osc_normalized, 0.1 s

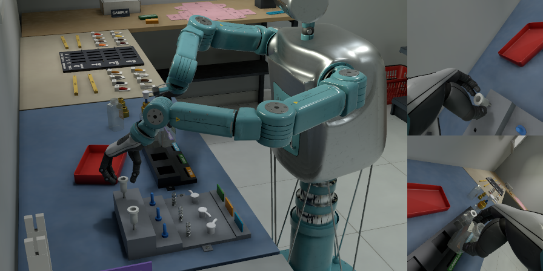R 524 -47 153, 0 0 -100, 15 -99 0, 40, tips 15 19 124, 24 74 125, 7 74 125. L 703 214 121, 0 0 -100, -94 34 0, 35, tips 15 -22 124, 24 -72 125, 7 -72 125. Base. Camera 862 1461 839, -26 -86 -43, -96 29 0

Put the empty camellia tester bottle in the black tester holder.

[0.045, 0.018, -0.043, -0.005, -0.003, -0.072, 0.47, 0.000, 0.000, 0.000, 0.000, 0.000, 0.000, 0.000, 0.000, 0.000, 0.000, 0.000, 0.000, 0.000, 0.000, 0.000, 0.27, 0.000, 0.000, 0.000, 0.000, 0.000, 0.000, 0.000, 0.000, 0.000, 0.000, 0.000, 0.000]
